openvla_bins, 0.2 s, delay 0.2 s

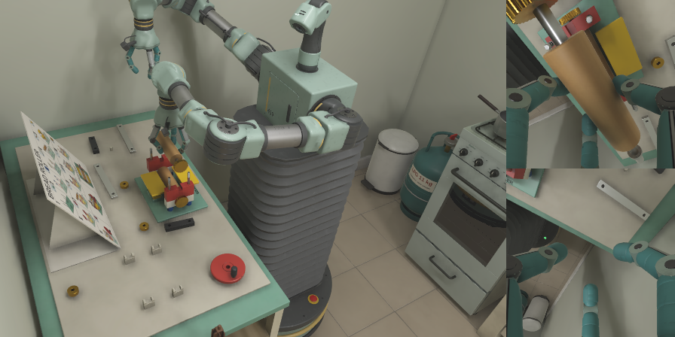R -361 -334 1466, -9 77 63, -49 -58 65, 54, tips 0 -35 146, 30 17 146, -30 17 147. L -251 -67 1328, -9 77 63, -86 25 -44, 46, tips 0 33 147, 25 -16 147, -25 -16 146. Base. Camera 1847, 9 -77 -63

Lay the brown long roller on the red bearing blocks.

128 128 127 128 128 128 98 128 128 128 128 128 128 128 128 128 128 128 128 128 128 128 56 128 128 128 128 128 128 128 128 128 128 128 128
